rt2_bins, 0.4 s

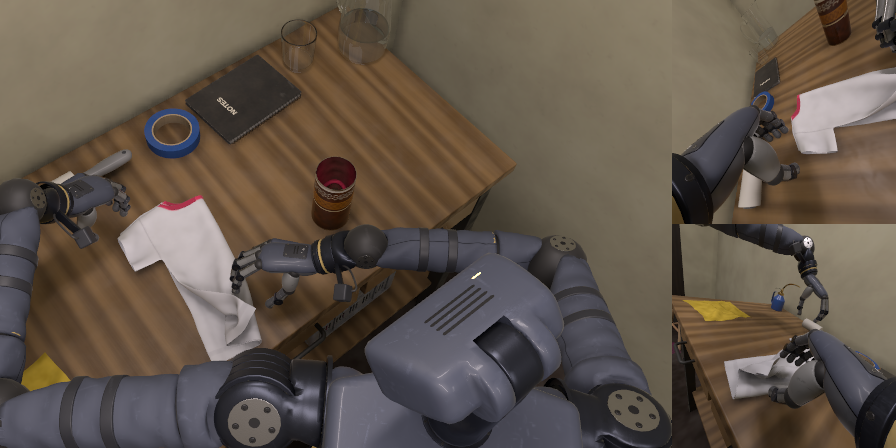R 337 269 75, -29 43 -85, 19 90 39, 49, tips 15 15 124, 21 79 125, 4 79 125, -13 80 122, -28 82 109. L 428 541 110, 3 -2 -100, -87 49 -4, 52, tips 15 -14 124, 21 -80 125, 4 -81 126, -12 -81 121, -27 -83 110. Camera -178 184 1200, 51 -4 -86, 7 -99 9

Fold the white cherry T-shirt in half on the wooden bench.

0 116 148 122 103 107 135 123 128 128 128 128 128 128 128 128 128 128 128 128 128 128 128 139 120 89 132 133 176 118 128 128 128 128 128 128 128 128 128 128 128 128 128 128 128
